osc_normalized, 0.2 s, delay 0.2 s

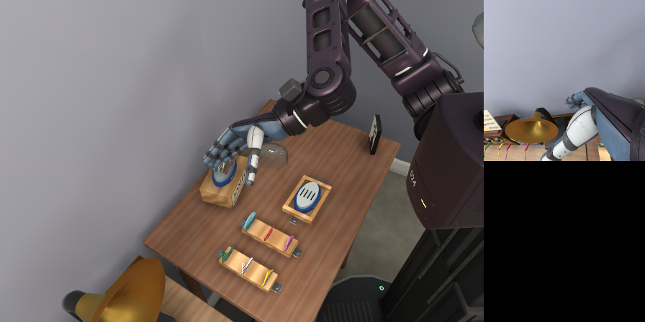R 485 43 474, 51 71 -48, 72 -66 -22, 81, tips 13 -10 103, 18 89 104, 3 90 105, -11 90 102, -24 88 86. Base. Camera 429 400 901, 6 -66 -75, -100 1 -9

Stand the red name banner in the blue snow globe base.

[0.000, 0.000, 0.000, 0.000, 0.000, 0.000, -0.75, 0.000, 0.000, 0.000, -0.023, 0.000, 0.000, 0.003, -0.215, -0.094, 0.003, -0.208, -0.053, 0.016, -0.144, 0.025, 0.000, 0.000, 0.000]
